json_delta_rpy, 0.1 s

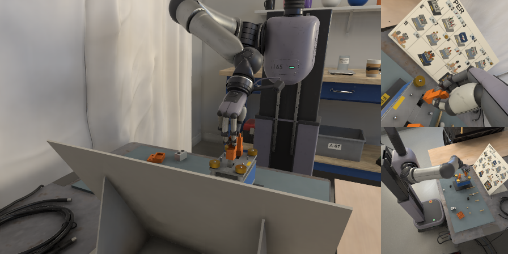R 512 -45 918, 2 -1 -100, 100 -9 2, 7, tips 12 29 105, 20 48 106, 6 50 105, -8 36 47. Base. Camera 1098 141 1146, -85 -43 -31, -45 89 0

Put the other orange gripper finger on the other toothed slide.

{"arm": {"position": {"x": 0.1, "y": 0.3, "z": -4.4}, "grip": 0.00}}
